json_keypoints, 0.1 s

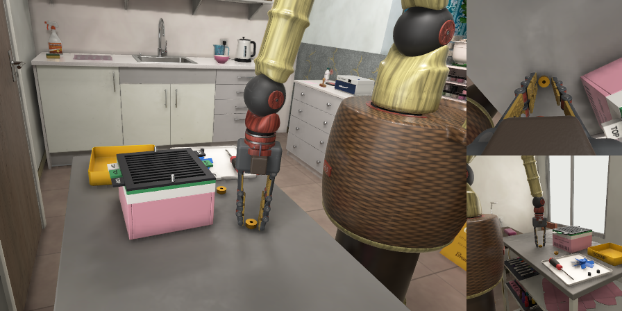R 427 207 29, 0 0 -100, 100 -5 0, 34. Camera 510 848 434, -4 -93 -37, -100 2 7
{"arm": {"points": [426.9, 207.1, 148.7, 400.0, 208.4, 28.7, 453.8, 205.6, 28.7]}}

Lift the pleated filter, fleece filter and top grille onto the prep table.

{"arm": {"points": [427.8, 207.2, 174.2, 399.4, 210.8, 54.3, 455.9, 204.2, 54.2]}}
